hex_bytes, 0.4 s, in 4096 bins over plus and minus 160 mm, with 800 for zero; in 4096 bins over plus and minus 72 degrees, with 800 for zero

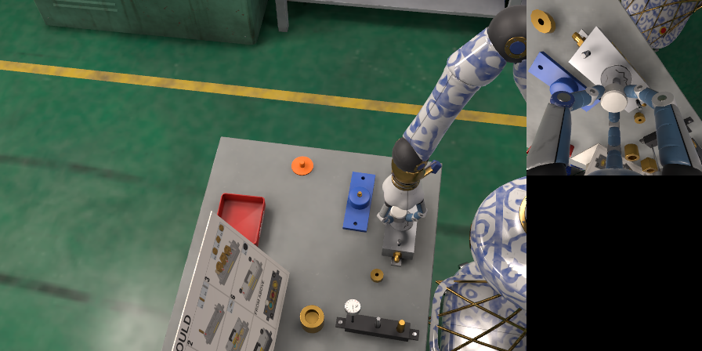R 185 1472 784, -2 100 1, 9 1 -100, 32, tips 0 -24 146, 21 12 146, -21 12 146. Base. Camera 1558, -7 85 52, 100 9 0

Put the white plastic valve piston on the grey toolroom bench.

52C9167A98077D9801E0C800800800800800800800800800800800800
